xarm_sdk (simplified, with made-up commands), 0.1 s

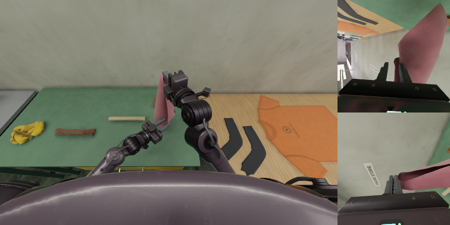R 487 11 1361, 90 42 -8, -8 -3 -100, 2. L 421 15 1100, 66 -73 -17, 74 67 0, 30. Base. Head 0 56. Camera 124 1 1643, 56 0 -83, 0 -100 0
right.set_servo_cartesian([487.1, 11.5, 1361.3, -94.7, 0.4, -65.0])
right.set_gripper_position(14)
left.set_servo_cartesian([420.7, 15.4, 1099.8, 179.8, 80.1, 132.1])
left.set_gripper_position(228)
base.move(0.0, 0.0, 0.0)
head.move(-0.1, 56.1)

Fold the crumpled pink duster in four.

right.set_servo_cartesian([487.4, 11.3, 1361.4, -94.6, 0.5, -65.0])
right.set_gripper_position(0)
left.set_servo_cartesian([428.0, 5.8, 1097.6, 179.7, 80.1, 131.9])
left.set_gripper_position(205)
base.move(0.0, 0.1, 0.0)
